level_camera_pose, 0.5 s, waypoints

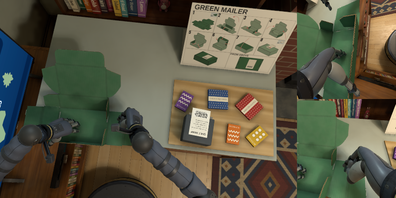R -122 969 150, -58 82 0, 23 17 96, 0, tips 21 44 80, 18 48 125, 6 44 75, -10 40 66, -23 39 60. L -363 1019 85, -26 95 -14, -80 -30 -52, 96, tips 19 27 117, 21 -104 125, 1 -112 123, -12 -107 122, -28 -103 103. Base. Camera 1214, 0 97 24, 100 0 0
R470742287442582500523517596000t500500500i500500500m500500500r500500500l500500500 L409755271474595486420470448096t500500500i500500500m500500500r500500500l500500500 B500500500

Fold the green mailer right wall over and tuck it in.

R474742273462589524524484596001t501500501r500500501 L409758271472594482420466450096t497499500m502484496l500499499
